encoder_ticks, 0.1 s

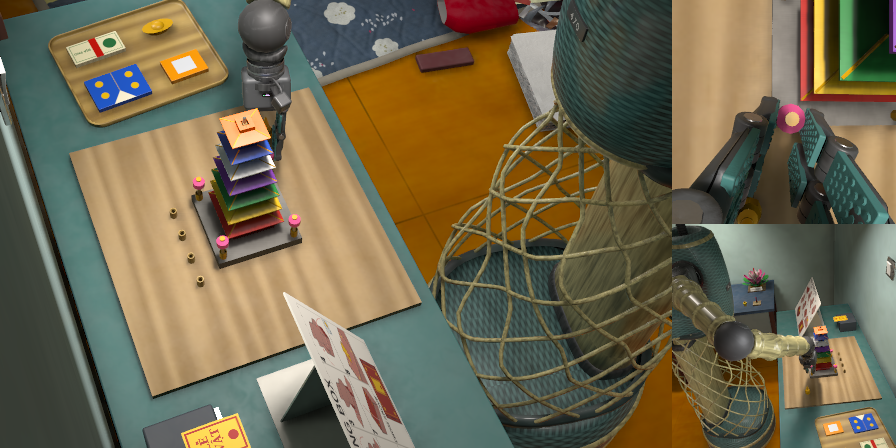R joints 92 48 49 113 82 34 -21, 612 -168 100, 4 34 -94, 100 -10 0, 20. Torso joints 818. Camera 821 884 1478, -18 -52 -83, -97 22 7
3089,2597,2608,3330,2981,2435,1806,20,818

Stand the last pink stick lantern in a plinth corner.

3069,2589,2611,3316,2968,2425,1811,19,824
